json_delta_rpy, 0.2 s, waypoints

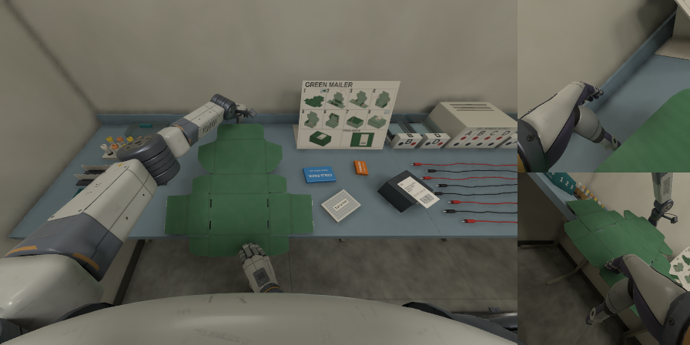R 247 28 -25, 32 16 -94, 83 43 35, 96, tips 15 -12 123, 21 104 125, 4 106 125, -12 106 122, -28 103 103. L 822 73 110, 19 -5 -98, -95 25 -19, 96, tips 15 12 123, 21 -106 124, 4 -106 125, -12 -107 122, -28 -101 104. Base. Head 0 52. Camera 125 -1 636, 62 0 -79, 0 -100 0

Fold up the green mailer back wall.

{"right": {"position": {"x": -0.3, "y": 0.0, "z": -1.4}, "rotation": {"roll": -0.2, "pitch": 0.4, "yaw": 0.0}, "thumb": {"thumb_x": 0.1, "thumb_y": -0.6, "thumb_z": 0.2}, "index": {"index_x": 0.1, "index_y": 1.2, "index_z": -0.5}, "middle": {"middle_x": -0.3, "middle_y": -2.5, "middle_z": 0.6}, "ring": {"ring_x": 0.0, "ring_y": 0.0, "ring_z": -0.1}, "little": {"little_x": -0.8, "little_y": 1.9, "little_z": -0.7}}, "left": {"position": {"x": -34.7, "y": 0.6, "z": 44.2}, "rotation": {"roll": -0.3, "pitch": 0.0, "yaw": 0.9}, "thumb": {"thumb_x": 0.4, "thumb_y": -0.8, "thumb_z": 0.5}, "index": {"index_x": -0.1, "index_y": 0.8, "index_z": 0.0}, "middle": {"middle_x": 0.0, "middle_y": -0.2, "middle_z": 0.0}, "ring": {"ring_x": 0.0, "ring_y": -0.2, "ring_z": 0.0}, "little": {"little_x": -0.6, "little_y": -3.1, "little_z": -1.4}}, "head": {"pan": -0.1, "tilt": 0.0}}
